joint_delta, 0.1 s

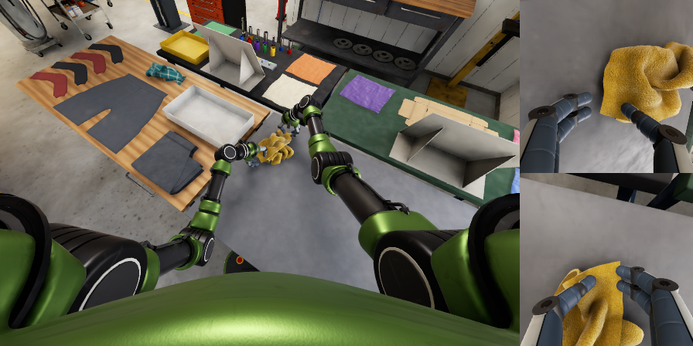R joints -1 44 41 38 -69 96, 759 -156 834, 13 -5 -99, -29 -96 1, 27, tips 0 -23 146, 12 22 146, -12 21 146. L joints -12 7 91 52 -54 120, 589 0 835, 25 -36 -90, 49 -75 44, 40, tips 0 29 145, 12 -28 147, -12 -28 147. Torso joints 623. Base. Head 0 62. Camera 99 0 1609, 47 0 -88, 0 -100 0

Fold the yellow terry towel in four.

R499506476504513490501t500501500i500500500m500500500 L500502485512508488501t500500500i500500500m500500500 B500500500 E501500
